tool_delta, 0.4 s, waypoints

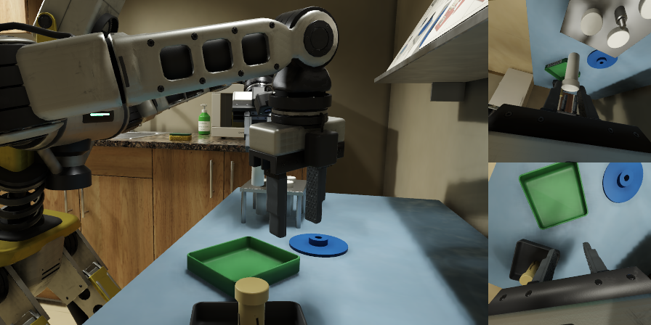R 66 132 433, 3 99 13, 79 -10 60, 51. L 31 69 714, -2 77 -64, 100 -1 -4, 30. Base. Camera 1062, 0 15 99, 100 -2 0

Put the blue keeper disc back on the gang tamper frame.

R543575518500483464500 L568519415493500492487 B500500500
